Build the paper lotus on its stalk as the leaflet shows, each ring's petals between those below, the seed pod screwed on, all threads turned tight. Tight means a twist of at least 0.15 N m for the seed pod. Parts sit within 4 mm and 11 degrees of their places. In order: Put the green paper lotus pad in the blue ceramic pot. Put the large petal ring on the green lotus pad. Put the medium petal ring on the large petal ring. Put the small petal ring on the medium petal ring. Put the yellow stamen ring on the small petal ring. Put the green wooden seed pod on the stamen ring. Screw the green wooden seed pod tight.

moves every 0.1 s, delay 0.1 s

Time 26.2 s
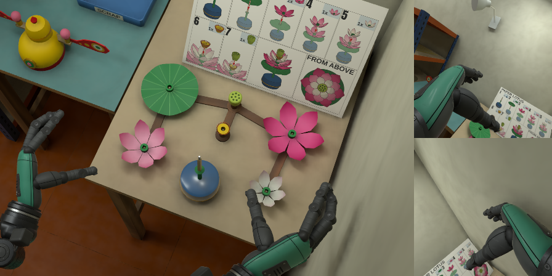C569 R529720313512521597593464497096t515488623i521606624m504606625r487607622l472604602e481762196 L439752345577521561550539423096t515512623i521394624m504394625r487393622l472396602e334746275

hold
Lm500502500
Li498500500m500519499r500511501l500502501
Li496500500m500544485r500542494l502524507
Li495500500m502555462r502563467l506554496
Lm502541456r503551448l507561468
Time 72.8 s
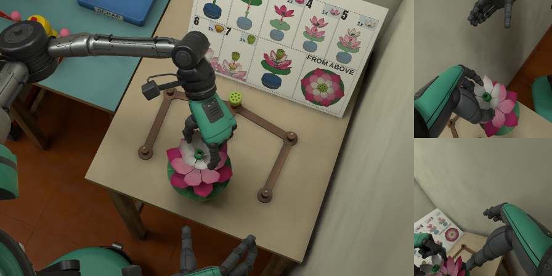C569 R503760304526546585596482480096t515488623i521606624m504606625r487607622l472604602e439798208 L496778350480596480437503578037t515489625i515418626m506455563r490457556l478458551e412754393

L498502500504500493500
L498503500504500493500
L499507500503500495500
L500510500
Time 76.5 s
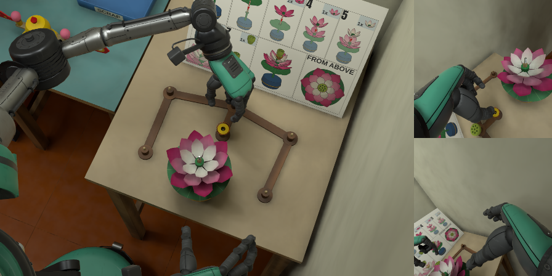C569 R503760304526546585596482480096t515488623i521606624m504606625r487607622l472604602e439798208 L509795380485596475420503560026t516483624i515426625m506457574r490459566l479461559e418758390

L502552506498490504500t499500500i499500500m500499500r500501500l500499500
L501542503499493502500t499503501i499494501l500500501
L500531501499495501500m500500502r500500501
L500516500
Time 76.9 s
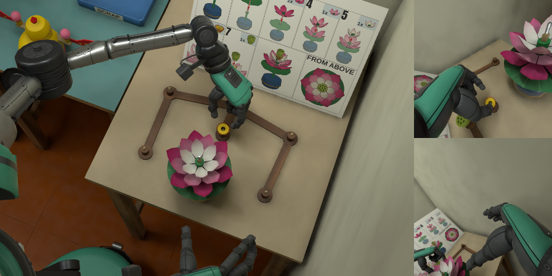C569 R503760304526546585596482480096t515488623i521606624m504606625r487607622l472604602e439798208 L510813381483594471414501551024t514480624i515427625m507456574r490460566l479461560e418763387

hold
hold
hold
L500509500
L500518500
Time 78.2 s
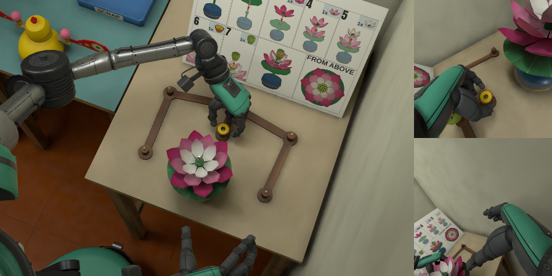C569 R503760304526546585596482480096t515488623i521606624m504606625r487607622l472604602e439798208 L510823381484594471414500550022t515479624i515427625m507457575r490460566l479461560e420766385

Lt500493500i500511500
Lt501496499i501503499m500500499l500500499
Lt501493498i501506498m500500497r500500497l500500497
Lt501490497i501507498l501500497
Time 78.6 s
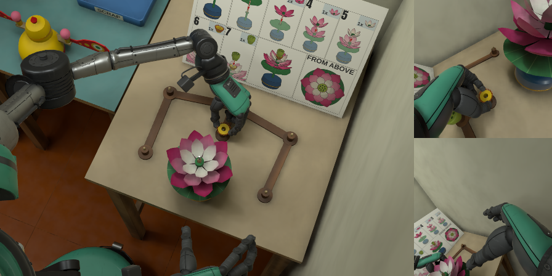C569 R503760304526546585596482480096t515488623i521606624m504606625r487607622l472604602e439798208 L510823381484594471414500550011t515472625i515434625m507457574r490460566l479461559e420766385

Lt501490497i501509498m500500497r500500497
Lm500500497r500500497l501499497
Li501510498m500500497
Lt500492498m500500497r500500497
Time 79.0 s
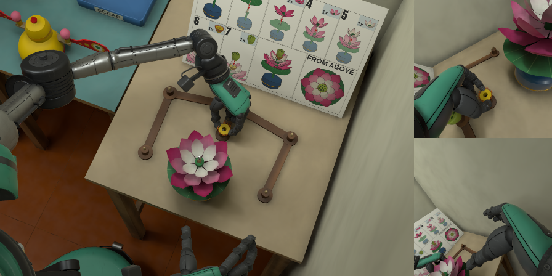C569 R503760304526546585596482480096t515488623i521606624m504606625r487607622l472604602e439798208 L510823381484594471414500550009t515469624i515434625m507456570r490460561l479460555e420766385

L499498500m500500497r500500497l500500498
L499489500
L500478499500499500500m500500497r500499497l500500498
L500466499501496500500
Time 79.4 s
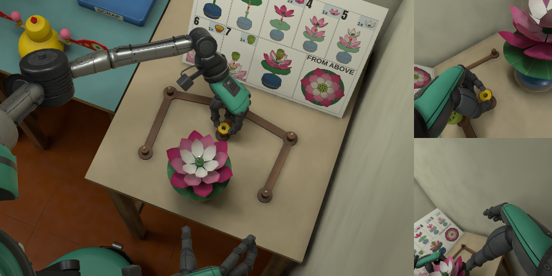C569 R503760305526546585596482480096t515488623i521606624m504606625r487607622l472604602e439798208 L510820381484594471413501550009t515470624i515435625m507456567r490460559l479460553e419766385

L499458500500493500500m500500497l500499498
L499451500500491500500e484480515
L499447499500490500500m500499498r499499499l500499499
L498445498500489500500
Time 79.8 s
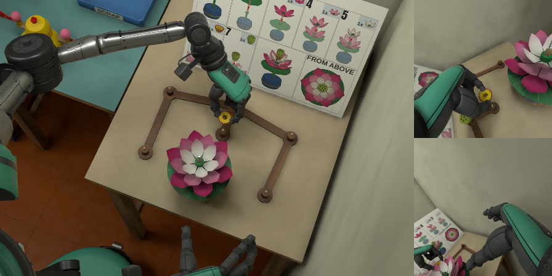C569 R503760304526546585596482480096t515488623i521606624m504606625r487607622l472604602e439798208 L510800381487595470408500539009t515470624i515435625m507456563r490459557l478459551e412757392

L497445495499489500500
L494448487499487500500r500498499l500499500
L489454476499486500500
L483469464500486500500
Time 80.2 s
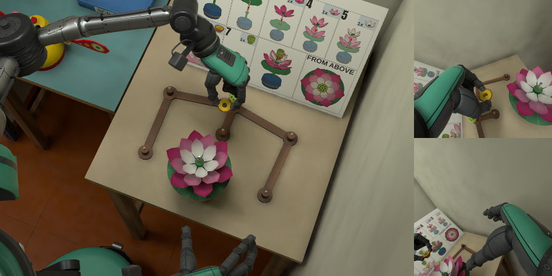C569 R503760305526546585596482480096t515488623i521606624m504606625r487607622l472604602e439798208 L508781378493594468403501524010t515470624i515435625m507455563r490457556l478458551e407751395

L480484455500487500500
L478496451499489500500
L478503452499490500500
L483509463499492500500
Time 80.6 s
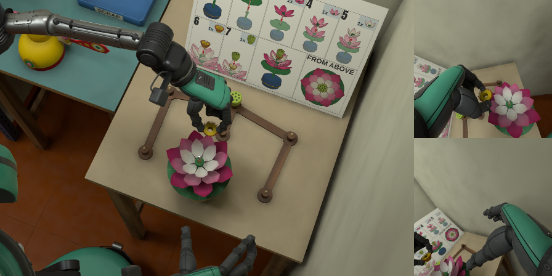C569 R502760304526546585596482480096t515488623i521606624m504606625r487607622l472604602e439798208 L500775360499594467400501506010t515470624i515435625m507455563r490457556l478458551e395738398

L489512476499495500500
L496509489
L499504497
hold
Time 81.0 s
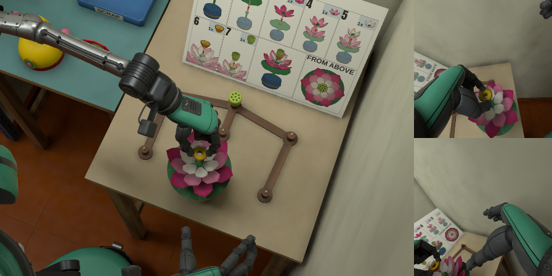C569 R503760304526546585596482480096t515488623i521606624m504606625r487607622l472604602e439798208 L496778351501594467400501500010t515470624i515435625m507455563r490457556l478458551e392731399

hold
L499501500499500498500
L498502501500500496500
L498503501500500496500
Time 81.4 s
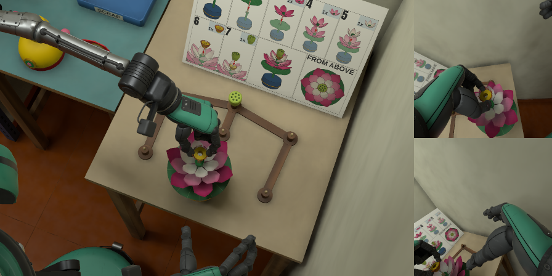C569 R503760304526546585596482480096t515488623i521606624m504606625r487607622l472604602e439798208 L496779352503594466400504500010t515470624i515435625m507455563r490457556l478458551e390728399

L498503501500500496500
L499506501500500497500
L499508501
L500510500
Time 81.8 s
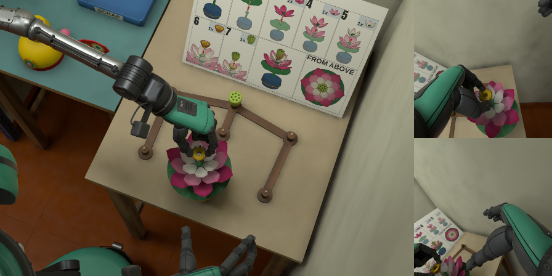C569 R503760304526546585596482480096t515488623i521606624m504606625r487607622l472604602e439798208 L495781352507594466400508500010t515470624i515435625m507455563r490457556l478458551e389725398

L500510500
L500511500
L500510500
L500510500
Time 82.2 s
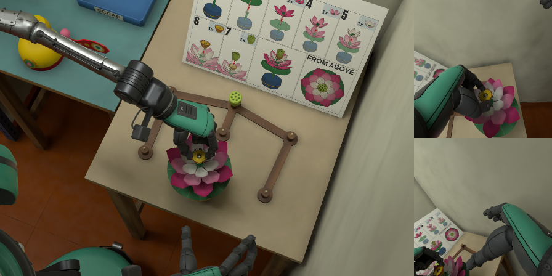C569 R503760304526546585596482480096t515488623i521606624m504606625r487607622l472604602e439798208 L495786352507594466400507500010t515470624i515435625m507455563r490457556l478458551e390727399

L500509500
L500506500
hold
hold
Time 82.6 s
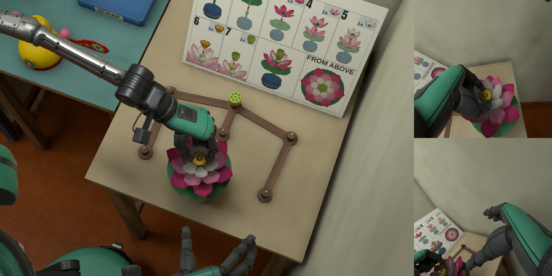C569 R503760304526546585596482480096t515488623i521606624m504606625r487607622l472604602e439798208 L495788352507594466400508500010t515470624i515435625m507455563r490457556l478458551e390728399

Lt500494499i501507498
L500499500t500498500i500503500
L500498500t500501500i500499500
L500496500i500498500
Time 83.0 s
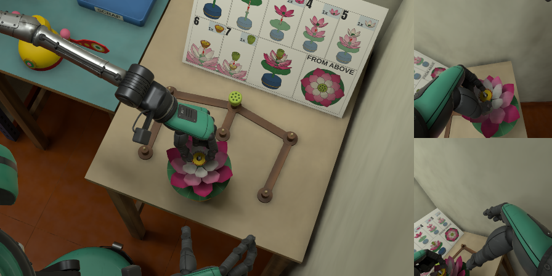C569 R503760304526546585596482480096t515488623i521606624m504606625r487607622l472604602e439798208 L495788352507594466400508500012t515471624i515434626m507455563r490457556l478458551e390728399

L500488500t500501500i500498500
L500479500t500502500i500498500
L500475500t500505500i500495500m500500502r500501501l500501501
L500478499t500505500m500501506r500501502l500500503
